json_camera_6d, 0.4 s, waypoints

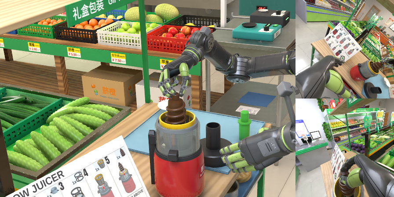R 89 -17 1426, 6 90 -42, -99 -1 -17, 12, tips 15 36 124, 24 58 124, 6 68 125, -10 43 55, -22 42 50. L 236 105 1127, -5 6 100, 89 -44 7, 96, tips 15 12 123, 21 -106 124, 4 -106 125, -13 -107 122, -28 -104 102. Base. Camera 905, -6 -92 -40
{"right": {"position": [0.089, -0.017, 1.426], "rotation": [0.156, -0.426, -0.891, -0.986, -0.011, -0.167], "gripper": 0.012, "thumb": [0.015, 0.036, 0.124], "index": [0.024, 0.058, 0.124], "middle": [0.006, 0.068, 0.125], "ring": [-0.010, 0.043, 0.055], "little": [-0.022, 0.042, 0.050]}, "left": {"position": [0.236, 0.105, 1.127], "rotation": [-0.448, -0.894, 0.031, 0.893, -0.445, 0.071], "gripper": 0.096, "thumb": [0.015, 0.012, 0.123], "index": [0.021, -0.106, 0.124], "middle": [0.004, -0.106, 0.125], "ring": [-0.013, -0.107, 0.122], "little": [-0.028, -0.104, 0.102]}, "base": [0.000, 0.000, 0.000]}

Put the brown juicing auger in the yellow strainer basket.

{"right": {"position": [0.092, 0.018, 1.441], "rotation": [0.155, -0.426, -0.891, -0.986, -0.010, -0.167], "gripper": 0.000, "thumb": [0.016, 0.053, 0.118], "index": [0.023, 0.056, 0.123], "middle": [0.006, 0.051, 0.118], "ring": [-0.010, 0.043, 0.056], "little": [-0.021, 0.042, 0.051]}, "left": {"position": [0.236, 0.105, 1.126], "rotation": [-0.448, -0.893, 0.032, 0.892, -0.446, 0.071], "gripper": 0.096, "thumb": [0.015, 0.012, 0.123], "index": [0.021, -0.106, 0.124], "middle": [0.004, -0.106, 0.125], "ring": [-0.013, -0.107, 0.122], "little": [-0.028, -0.104, 0.102]}, "base": [0.000, 0.000, 0.000]}
